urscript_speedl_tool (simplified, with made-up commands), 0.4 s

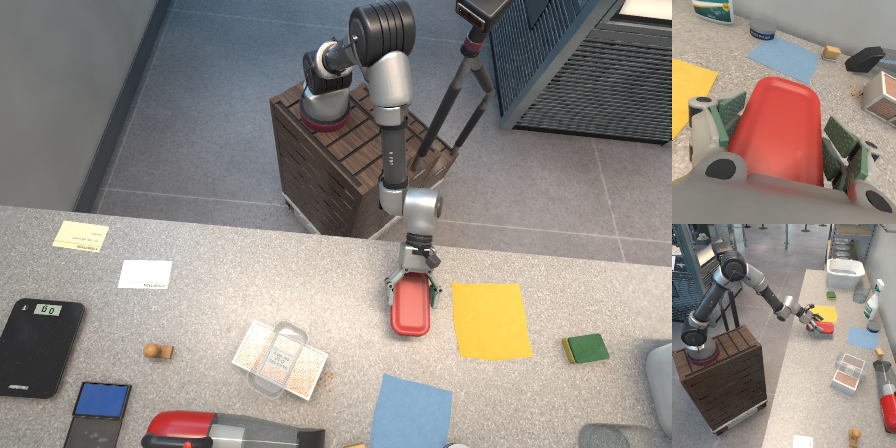R 254 902 180, -5 54 -84, -100 0 7, 97. Camera 971, 6 92 39, 100 -7 0

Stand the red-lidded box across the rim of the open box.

speedl(in_tool([0.020, 0.000, -0.011, 0.00, -0.01, 0.00]), a=5)
rq_move(40)
